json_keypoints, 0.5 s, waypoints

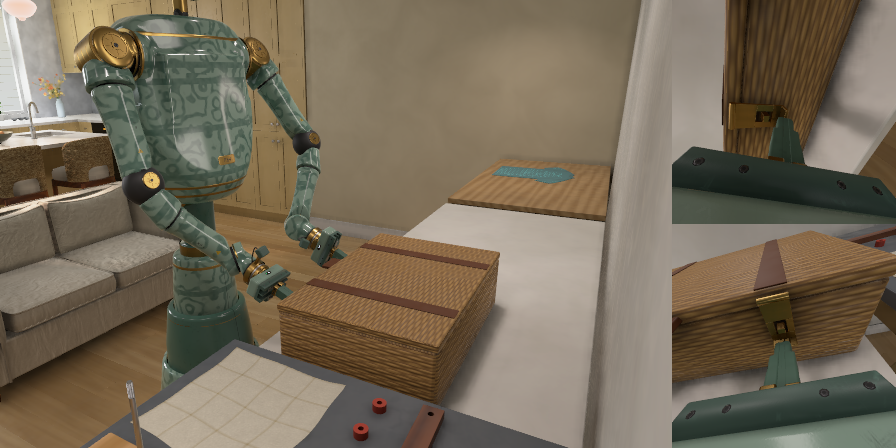R 449 -95 866, 91 7 -40, 8 -100 1, 0. L 431 186 867, 90 7 -43, -43 -2 -90, 0. Base. Camera 1113 -931 1405, -53 80 -30, 84 55 -1
{"right": {"points": [339.8, -103.6, 914.0, 448.6, -85.1, 865.8, 450.2, -105.0, 865.9]}, "left": {"points": [322.9, 177.1, 919.0, 426.4, 185.3, 858.0, 435.0, 185.8, 876.0]}, "base": [0.0, 0.0, 0.000]}

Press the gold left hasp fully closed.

{"right": {"points": [340.7, -103.7, 913.8, 449.5, -85.3, 865.6, 451.1, -105.2, 865.8]}, "left": {"points": [325.8, 177.6, 910.0, 432.7, 185.5, 855.2, 440.4, 186.0, 873.9]}, "base": [-0.1, 0.0, 0.000]}
